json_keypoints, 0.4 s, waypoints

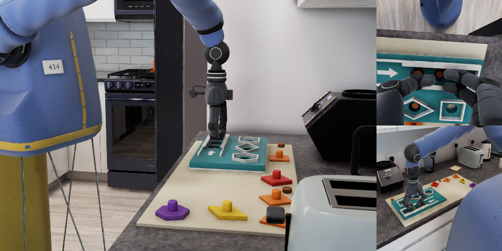R 577 200 46, 1 0 -100, -31 95 0, 15, tips 0 -20 158, 15 18 160, -15 18 160. Camera 1178 -1111 370, -46 87 -19, 88 47 0
{"arm": {"points": [576.5, 200.0, 166.0, 582.6, 183.6, 46.0, 571.6, 217.3, 46.0], "thumb": [0.0, -19.7, 158.4], "index": [15.2, 18.2, 159.9], "middle": [-15.2, 18.4, 160.1]}}

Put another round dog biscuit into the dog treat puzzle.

{"arm": {"points": [577.5, 201.5, 167.0, 584.9, 181.9, 47.1, 572.0, 221.2, 47.0], "thumb": [0.0, -22.5, 158.4], "index": [15.2, 21.5, 159.9], "middle": [-15.2, 21.7, 160.1]}}
